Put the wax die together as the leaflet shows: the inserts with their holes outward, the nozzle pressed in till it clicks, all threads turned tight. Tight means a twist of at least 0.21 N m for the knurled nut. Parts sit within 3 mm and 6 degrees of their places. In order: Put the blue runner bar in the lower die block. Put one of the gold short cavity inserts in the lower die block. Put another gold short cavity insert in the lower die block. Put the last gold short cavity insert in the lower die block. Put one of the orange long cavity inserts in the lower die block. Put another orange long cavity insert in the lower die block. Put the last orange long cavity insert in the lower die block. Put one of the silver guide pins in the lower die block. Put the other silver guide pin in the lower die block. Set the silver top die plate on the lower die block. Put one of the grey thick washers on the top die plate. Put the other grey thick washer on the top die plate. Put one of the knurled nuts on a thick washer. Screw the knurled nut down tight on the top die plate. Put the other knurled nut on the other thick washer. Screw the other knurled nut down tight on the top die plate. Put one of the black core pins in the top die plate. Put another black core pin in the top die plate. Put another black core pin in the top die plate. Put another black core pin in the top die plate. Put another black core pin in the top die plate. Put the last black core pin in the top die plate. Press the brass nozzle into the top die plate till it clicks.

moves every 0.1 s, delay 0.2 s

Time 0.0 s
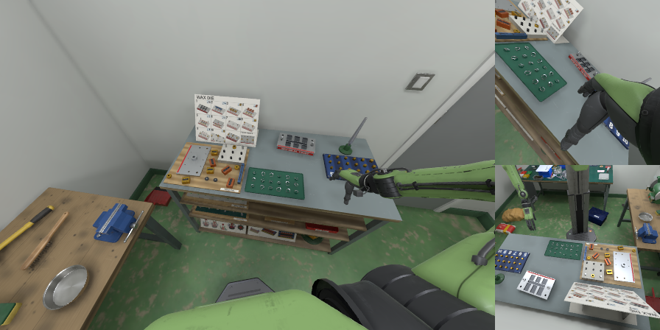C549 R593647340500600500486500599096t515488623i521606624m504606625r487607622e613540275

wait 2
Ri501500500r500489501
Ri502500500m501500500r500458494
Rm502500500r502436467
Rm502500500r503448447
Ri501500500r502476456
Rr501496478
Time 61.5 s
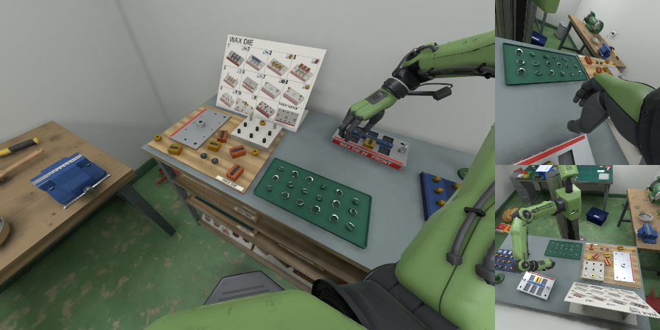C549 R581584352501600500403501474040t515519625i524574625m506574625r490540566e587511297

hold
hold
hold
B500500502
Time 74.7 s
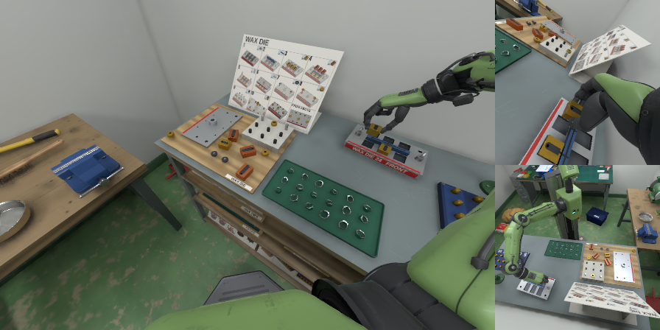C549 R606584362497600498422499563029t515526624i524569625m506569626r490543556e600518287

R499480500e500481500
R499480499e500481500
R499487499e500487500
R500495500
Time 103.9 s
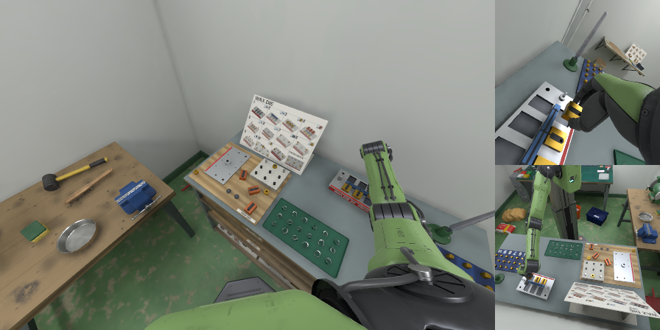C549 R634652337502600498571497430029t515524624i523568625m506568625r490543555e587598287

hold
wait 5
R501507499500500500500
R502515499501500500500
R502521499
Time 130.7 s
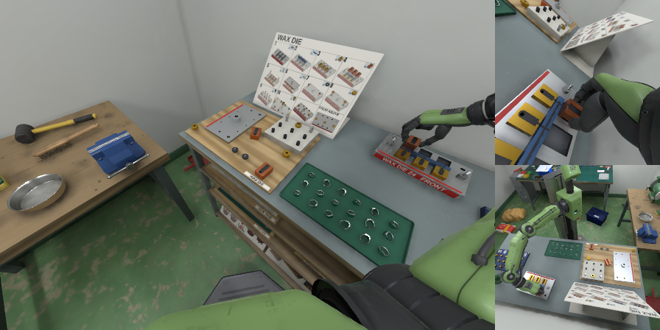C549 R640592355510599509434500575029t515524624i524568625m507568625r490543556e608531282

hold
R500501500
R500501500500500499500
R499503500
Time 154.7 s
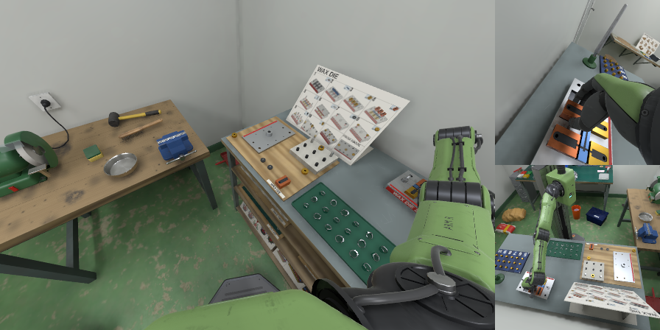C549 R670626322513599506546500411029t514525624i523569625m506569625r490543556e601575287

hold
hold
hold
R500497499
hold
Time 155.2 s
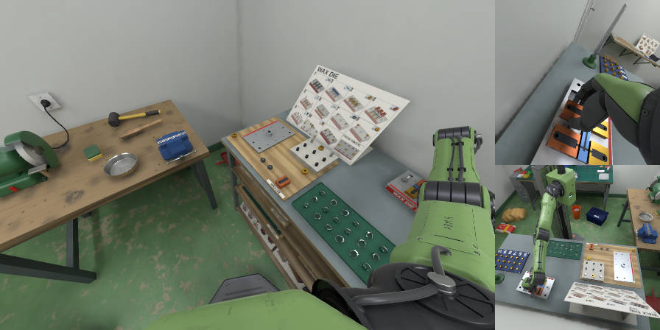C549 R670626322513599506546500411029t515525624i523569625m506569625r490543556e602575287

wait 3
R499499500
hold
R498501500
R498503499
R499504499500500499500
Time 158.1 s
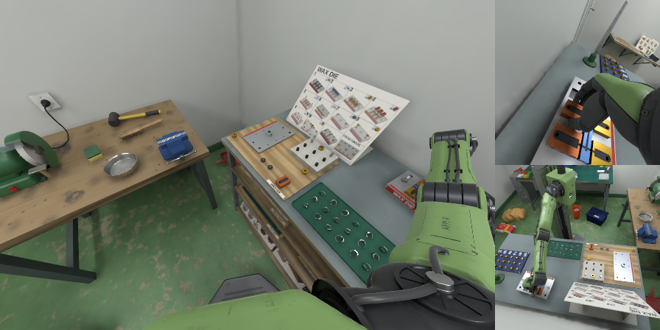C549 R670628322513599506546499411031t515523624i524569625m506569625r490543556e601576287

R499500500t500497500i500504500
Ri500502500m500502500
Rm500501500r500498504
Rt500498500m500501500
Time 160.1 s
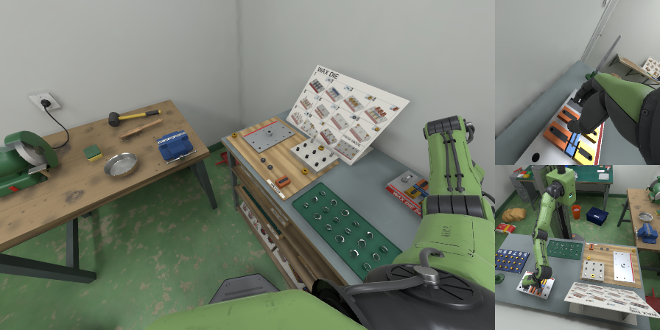C549 R666615326523597499565484426040t515519624i523574625m506574625r490540565e604582279

R475498507493482495500
R474499507493482496500
R473500507494482496500
R472500506495482496500
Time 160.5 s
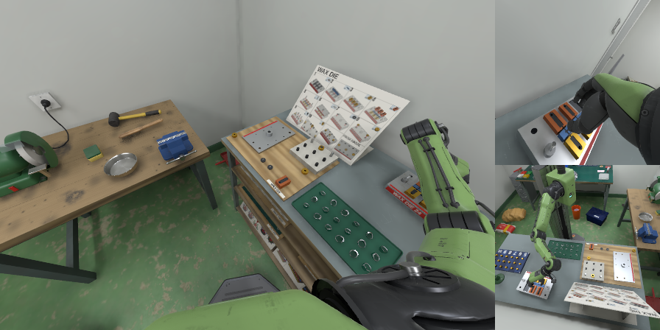C549 R656613329532595497580471447040t515519624i523574625m506574625r490540566e605586272

R471501505495481496500
R471501505496481496500
R470501504496481496500
R470501504497481497500
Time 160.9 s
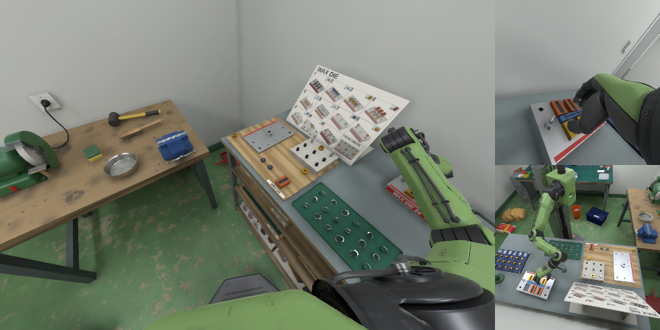C549 R645614332538592498589463473040t515519624i523574625m506574625r490540566e607588265

R469501504497481497500
R469501504498481497500
R469501503498480497500
R470500503498480497500
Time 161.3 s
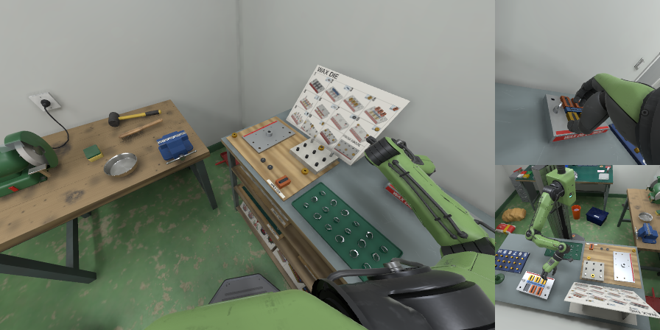C549 R633614333542590506591458499040t515519624i523574625m506574625r490540566e609588258

R469500503498481498500
R469499503499481498500
R468499502499480498500
R469499502499480498500
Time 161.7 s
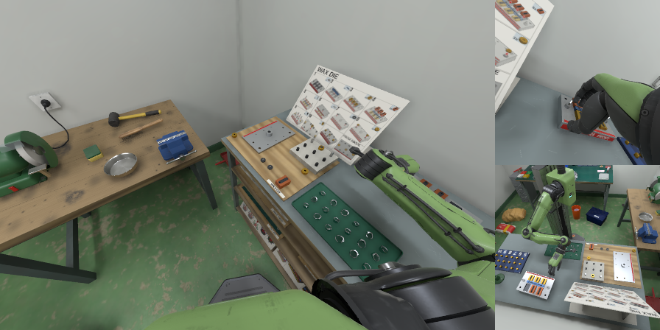C549 R621614335543589515586455525040t515519624i523574625m506574625r490540566e612584254

R469499502499480499500
R469498502499480499500
R468498501498480499500
R468498501498480499500
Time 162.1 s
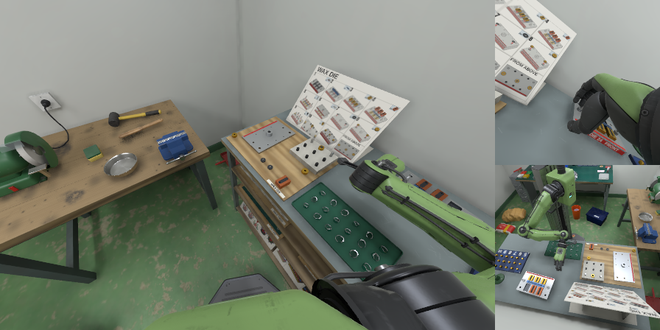C549 R608613336540588526574453548040t515519624i523574625m506574625r490540566e615577251

R468498501498480499500
R468497502498480499500
R468497502497480499500
R468497502497480499500
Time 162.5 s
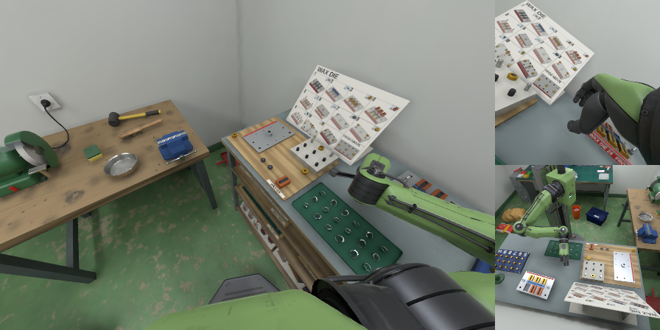C549 R595612337533588534556452568040t515519624i523574625m506574625r490540566e618566252

R467497502497481499500e501464517
R467497502497481499500
R467497502496480499500
R467496502497480499500e497475514
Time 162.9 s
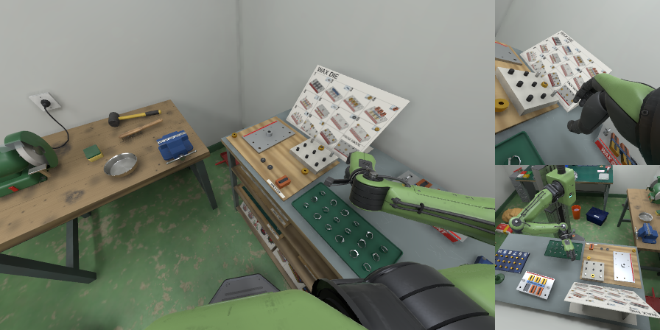C549 R582610338525589539534454582040t515519624i523574625m506574625r490540566e619553258

R467494502497480498500e495467520
R466495503497480498500
R467494503496480498500
R468494501496481499500
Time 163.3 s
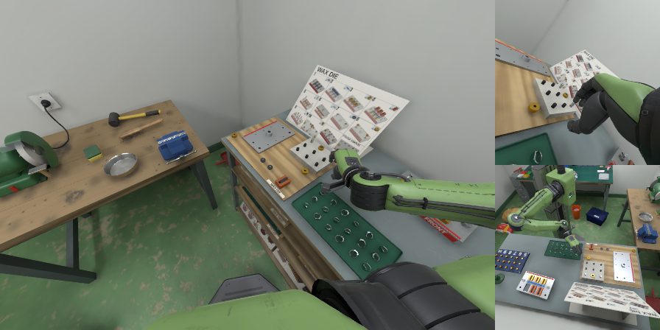C549 R568608339516590540508458590040t515519624i523574625m506574625r490540566e617542265

R468494500496481499500
R470494499496482498500
R474495498496484498500
R479496497496487498500
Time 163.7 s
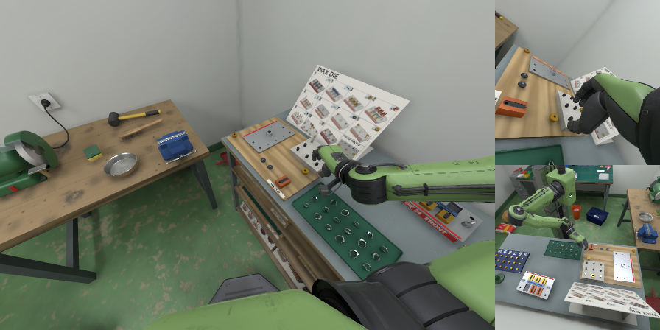C549 R555606339508592538482464591040t515519624i523574625m506574625r490540566e612528273

R485497498497491499500
R490498498498494499500
R495499499499497500500
hold
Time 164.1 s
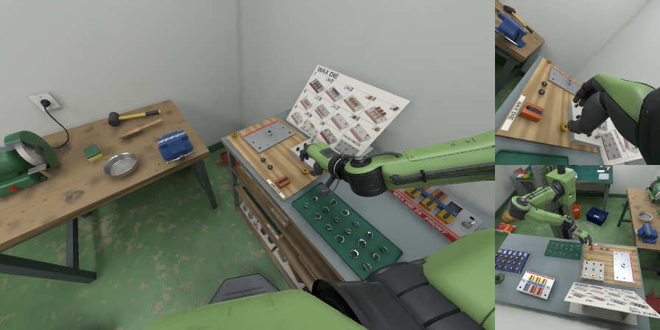C549 R547605338504594534467469589040t515519624i523574625m506574625r490540566e607520278

hold
R500500500500500500500
B500500501
B500500511
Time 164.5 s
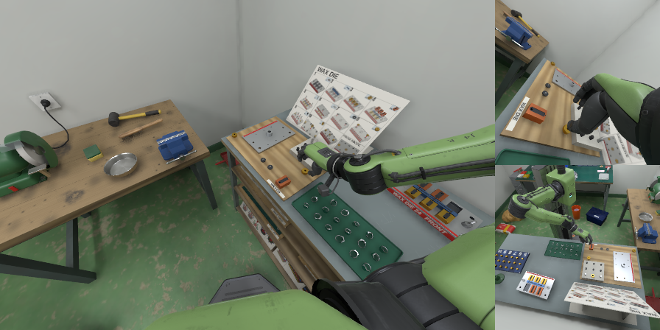C549 R546604338503594534465469588040t515519624i523574625m506574625r490540566e607520278

B500500527
B500500540
B500500539
R499500501 B500500525
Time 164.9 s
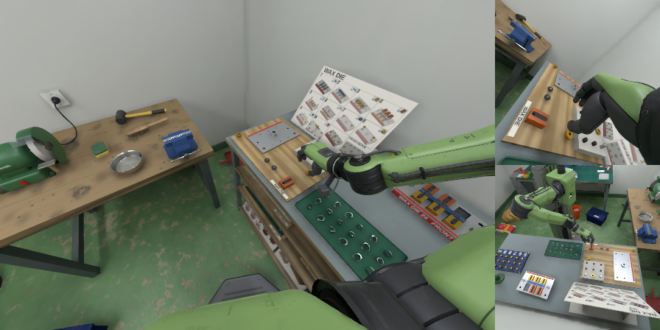C549 R546604338503594534465469588040t515519624i523574625m506574625r490540566e607520278

hold
hold
R501500499
hold
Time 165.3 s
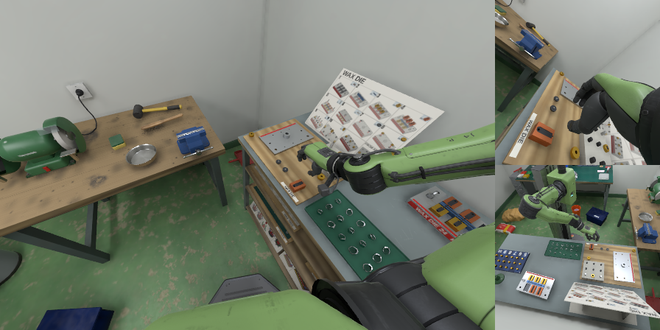C549 R546604338503594534465470589040t515519624i523574625m506574625r490540566e606519278

hold
hold
hold
R500501500
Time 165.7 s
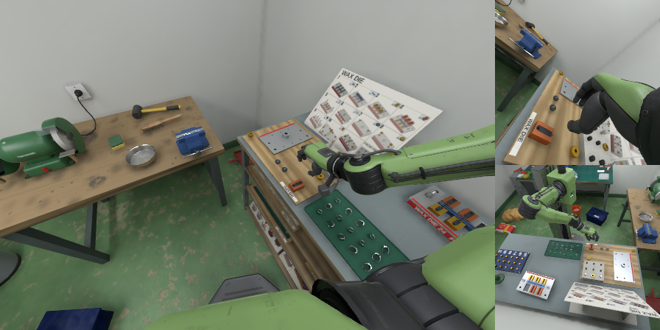C549 R546605338503594534465470588040t515519624i523574625m506574625r490540566e607520278

R500507500e500507500
R500515500e500515500
R499521500e499521500
R499521500e499520501
R499516500e499515501
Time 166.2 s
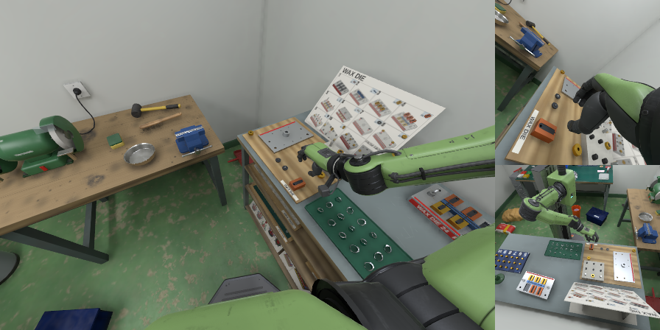C549 R546605338503594534465470589040t515519624i523574625m506574625r490540566e607520278

hold
hold
hold
hold
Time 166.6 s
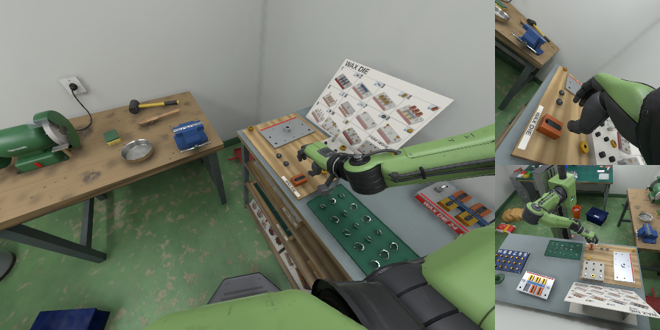C549 R546604338504594534465469588040t515519624i523574625m506574625r490540566e607520278

R500502500499500500500t500499500i500502500m500502500
R498506500496500500500t500498500
R497512500493499501500i500502500
R495518500490497502500
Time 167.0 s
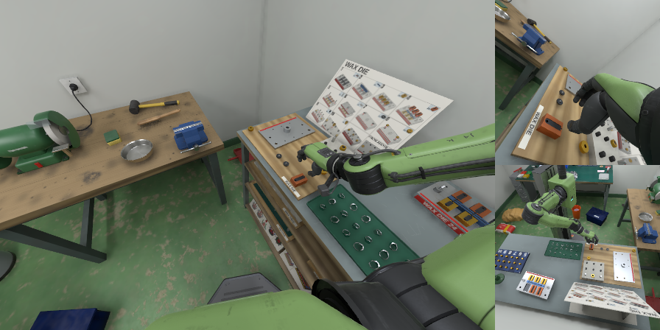C549 R546605338503595532465471589042t515518624i524575625m506575625r490540566e605518280

R495521500487496502500
R496521500487496502500
R498518500489496502500
R499513500492497502500
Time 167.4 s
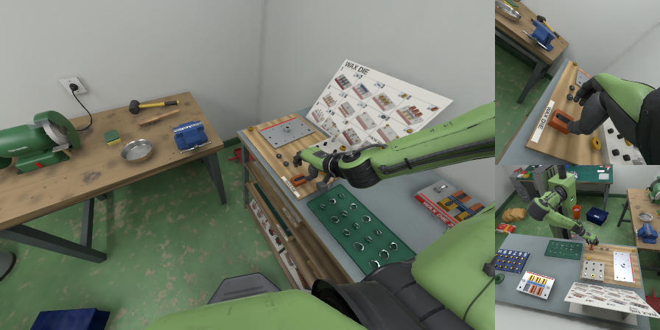C549 R544613337500599516461485591043t515517624i524576625m506576625r490540566e598514287

R500508500494498501500
R500504500
hold
hold
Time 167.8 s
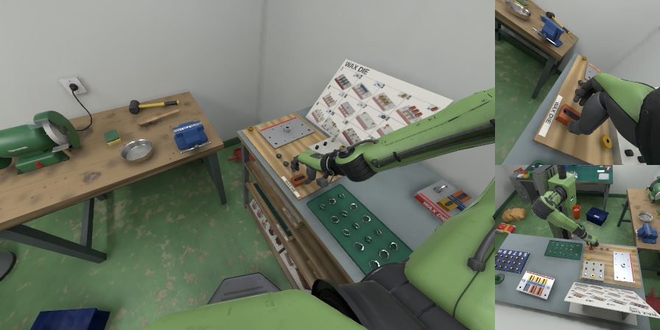C549 R544617337497600507459493591043t515517624i524576625m506576625r490540566e595513290

R500500500
hold
R500503500499500499500
R500505500497500499500
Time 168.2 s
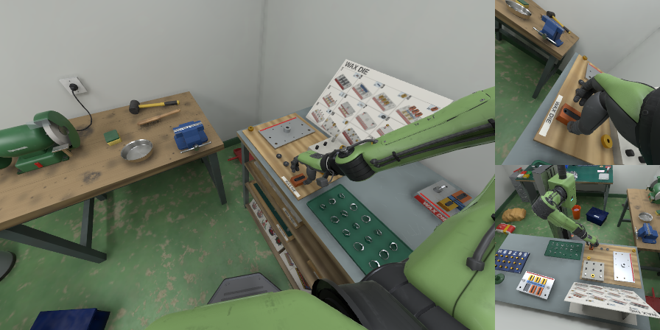C549 R544617337497600507459492591043t515517624i524576625m506576625r490540566e595513290

R500508501495500499500
R500509502495501498500
R500509501496501498500
R499506500497501498500
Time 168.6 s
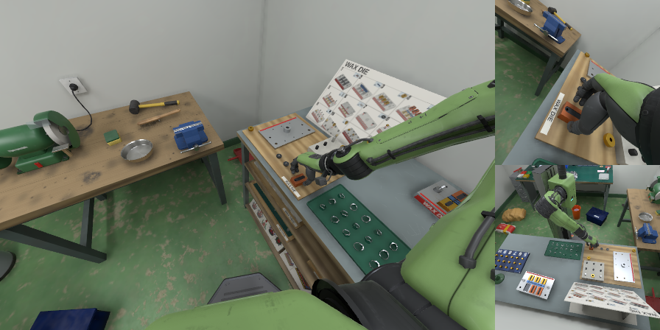C549 R544620337499600502459498591043t515517624i524576625m506576625r490540566e591512294

hold
hold
hold
R500500500
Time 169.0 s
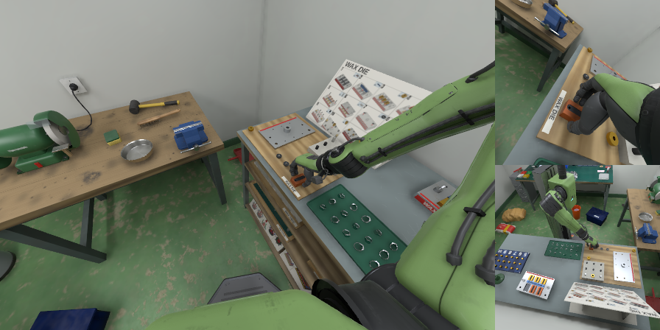C549 R544622337501600499460501591043t515517624i524576625m506576625r490540566e588511297

hold
R501501500
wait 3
Rt500504500i500497500m500496500
Rt500505500i500496500m500495500
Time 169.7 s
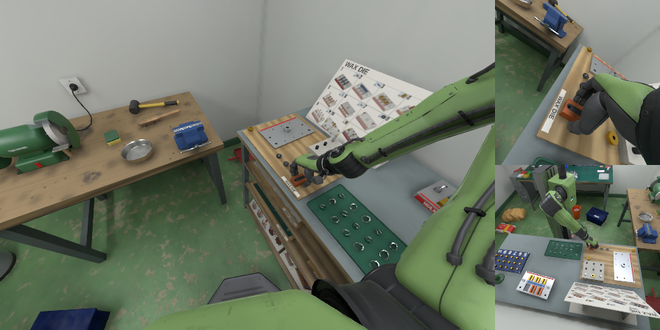C549 R545622337501600499460501591043t515517624i524576625m506576625r490540566e588511297

Ri500496500
Rt500504500i500496500m500495500
Ri500496500m500495500
Rt500503500i500496500m500495500
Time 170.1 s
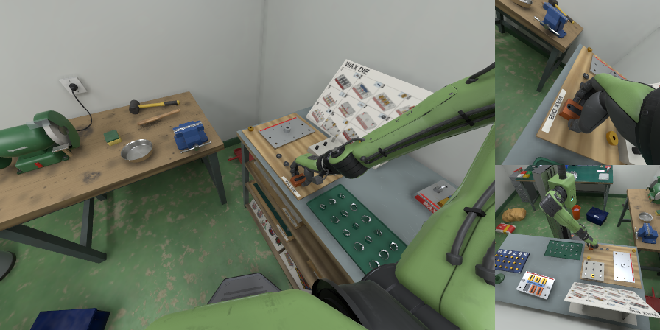C549 R545622337501600499460501591034t515522624i523571625m506571625r490540566e588511297

Rt500498500i500496500m500501500
Rt501506499i500499500m500497499r500500499
Rt501514497i499496499m500494498r500500497
Rt502521495i499493498m500490497
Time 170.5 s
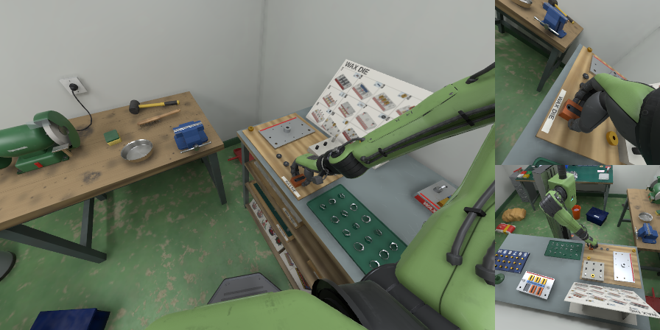C549 R545622337501600499460501592032t515522624i524569625m506569625r490540566e588511297

Rr500500497
Rt501520495i499491498m500490497r500500497
hold
Rr500500497
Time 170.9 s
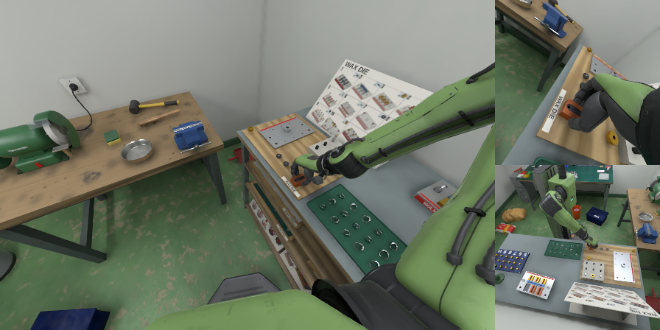C549 R545622337501600499460501591029t515524624i523568625m507568625r490540562e588511297

Rr500501497
R500499500
R500495500502500501500r500501497
R500490500505499502500
